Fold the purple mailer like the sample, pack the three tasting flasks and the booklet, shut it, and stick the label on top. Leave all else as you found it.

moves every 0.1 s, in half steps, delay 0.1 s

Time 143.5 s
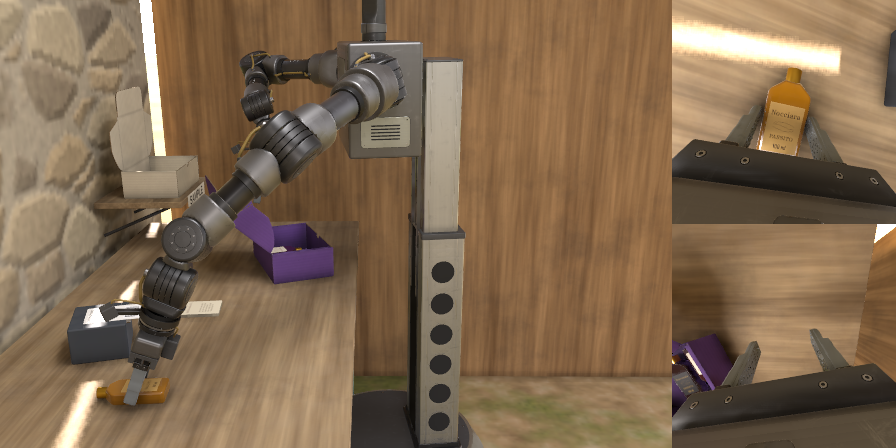C517 R434630747479598497483500598070e435535802 L406658511463593498495500600058e476554540

L501500502500500500495
hold
L500500500500500500495
L500500500
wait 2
L506456520500498500500
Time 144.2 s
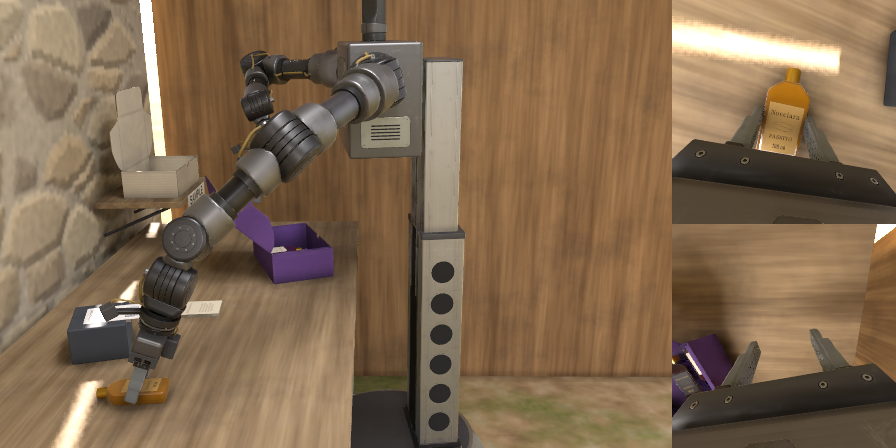C517 R434630747479598497483500598070e435535802 L406657511463593498495500600056e476554540

L514418546500494500500
L523412581500490500500
L536438611500486500500e552448470
L539456626500484500500
L537464627500484500500
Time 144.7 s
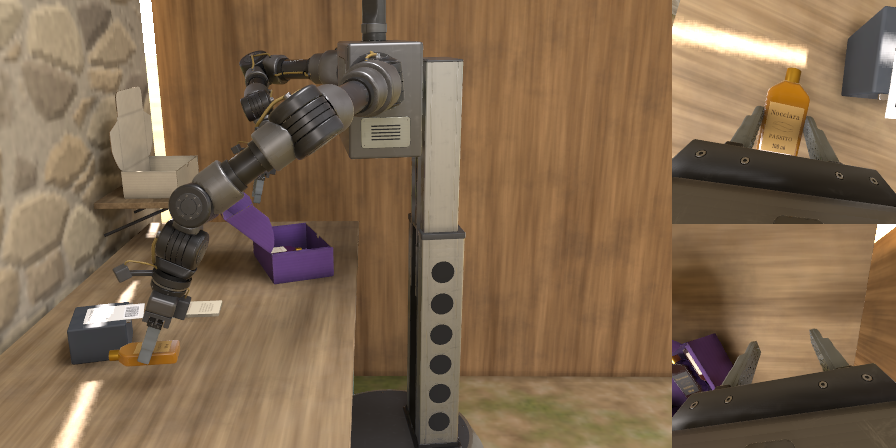C517 R434630747479598497483500598070e435535802 L413641532463593494485501599056e489540531

L534464626502484499500
L536464625502484499500
L537462627502484499500e467484515
L537464624500486500500e451484521
L528470599500488500500e448486523
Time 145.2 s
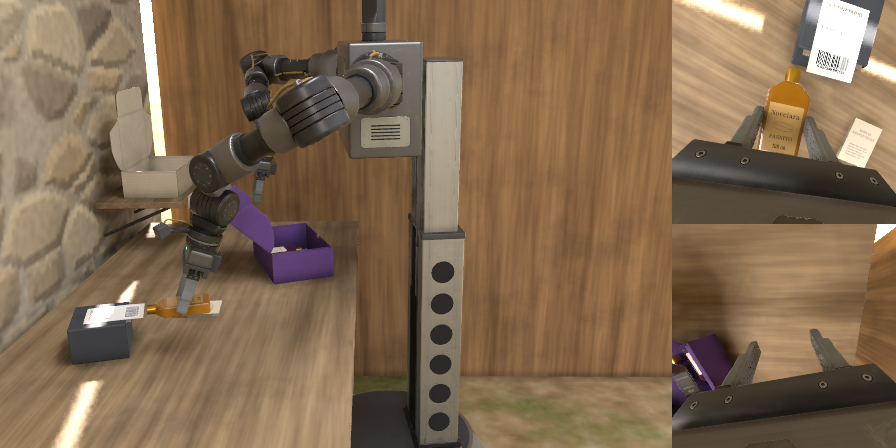C517 R434630747479598497483500598070e435535802 L421633560464593490473500596056e485536533

L521480570500490500500
L511490534
L505498511
hold
hold
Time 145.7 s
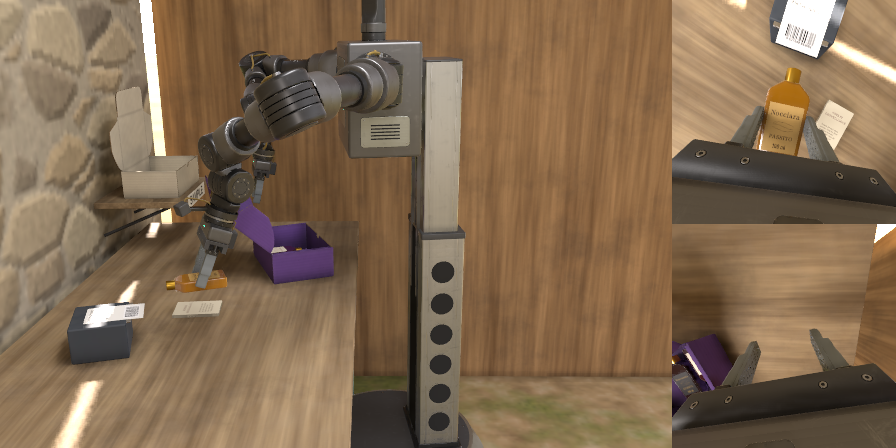C517 R434630747479598497483500598070e435535802 L424630573464593488468500595056e479536536

hold
hold
B499500501
B490500506
B475500515
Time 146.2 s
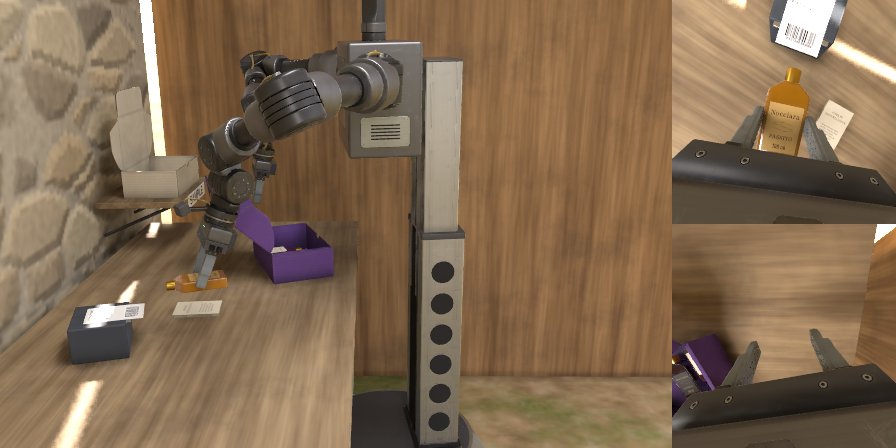C517 R434630747479598496482500598070e435535802 L425630572465593488467500595056e481535535

B461499523
L514492500 B455499526
B460499523
B474500514
hold
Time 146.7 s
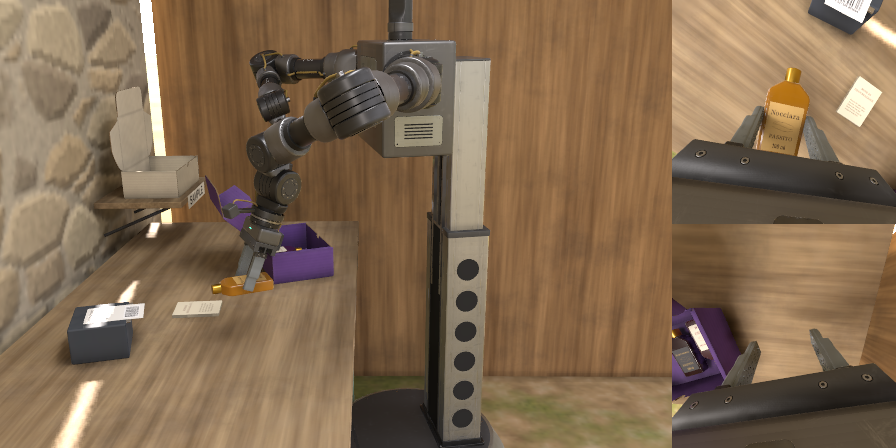C517 R451629740479598495474499597070e445535796 L457629566464592485460500592056e512536533

L482506502
hold
hold
hold
hold
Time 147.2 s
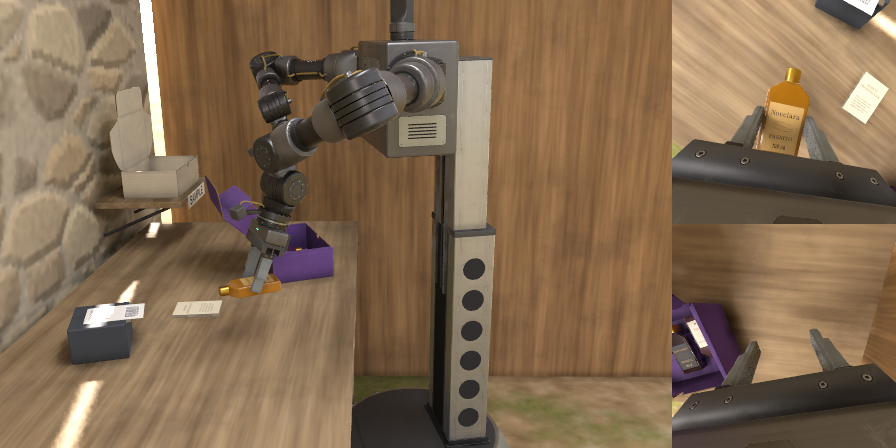C517 R449630740480598495474500597070e445535796 L454630566465593485460500592056e511535534

hold
hold
hold
hold
L523492549498500494500
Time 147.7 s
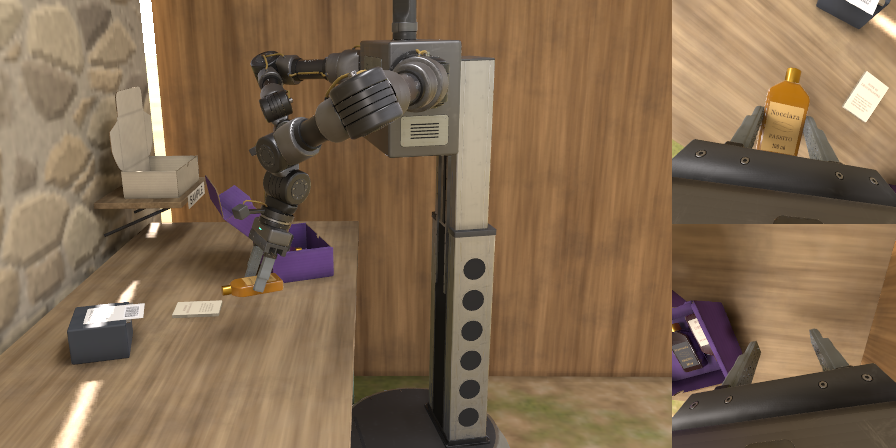C517 R449630740480598495474500597070e445535796 L454630566466593485460500592056e512536534

L540488599495502489500
L544484627492504484500e358482586
L544484630492504484500e343464617
L546484626493502483500e337446652
L550484621493502483500e351440680
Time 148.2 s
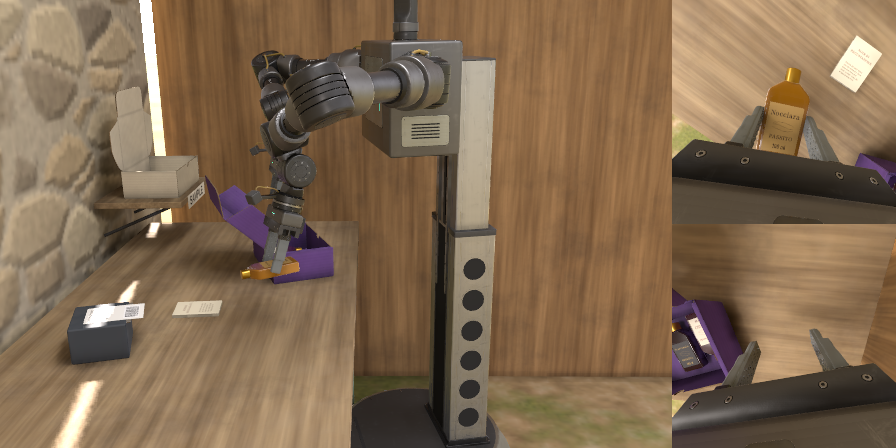C517 R449630741480598495474500597070e445535796 L463627591475595482463508592056e479529556

L552484621493502483500e373446696
L551484622493502483500e403452704
L550484625493502483500e431466703
L547484625492502484500e455478681
L549484626493502483500e476486665
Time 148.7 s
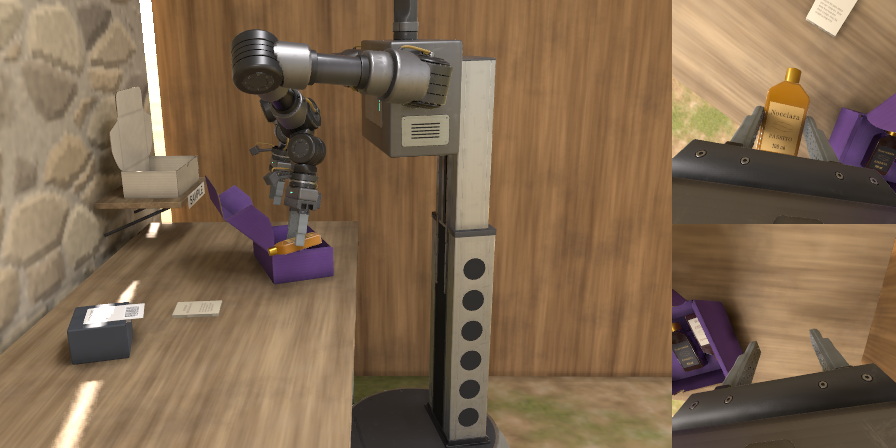C517 R449630741480598495474500597070e445535796 L476623625489596475466520592056e456519605

L545486621494502484500e491490645
L534496622498504494500e501500639
L511512620503504505500e509516624
L470536609512504525500e510534604
L436556591522502543500e510552583
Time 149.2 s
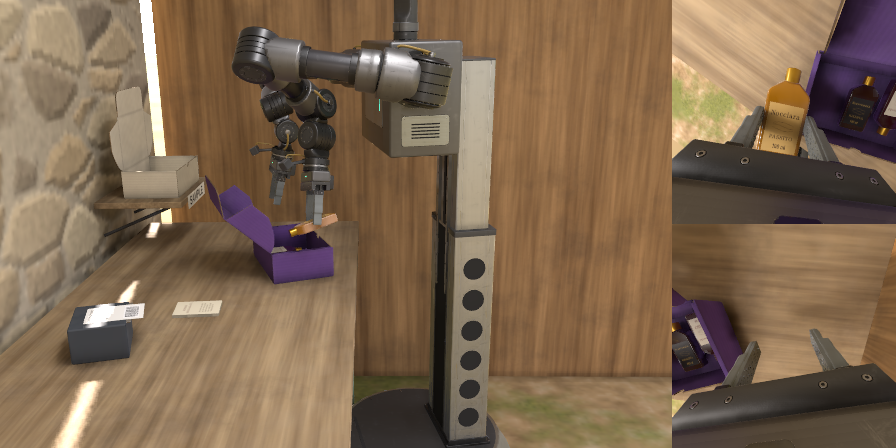C517 R449630740479598495474500597070e445535796 L482623653491596474469522593056e455521638

L431554563523502545500e507554558
L447540540518502534500e507544539
L472520519511502519500e504522521
L489506505
hold
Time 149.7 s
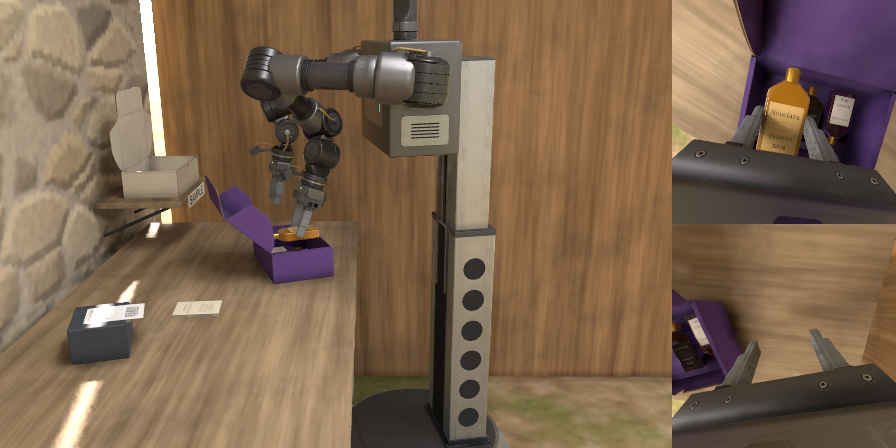C517 R449630740480598495474500597070e445535796 L469633666465593488468500595056e457530648

hold
hold
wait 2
L501500497
hold
hold
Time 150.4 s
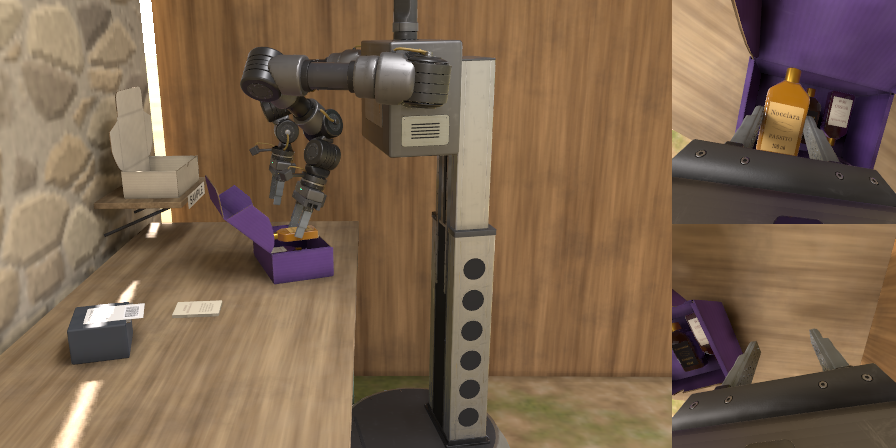C517 R449630740480598495474500597070e445535796 L469633665465593488468500595056e457530647

hold
L507550488
L511596481
L511604483e502616477
L504576492e503590472
L503552498e506562479
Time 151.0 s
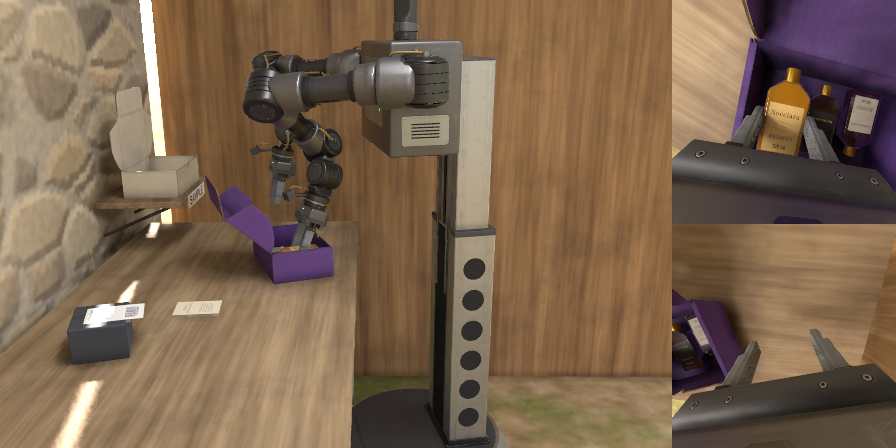C517 R449630740480598495474500597070e445535796 L471652663465593488468500595056e457549644

L500530500
L500516500
L500510500500500500510
L500504500500500500504
hold
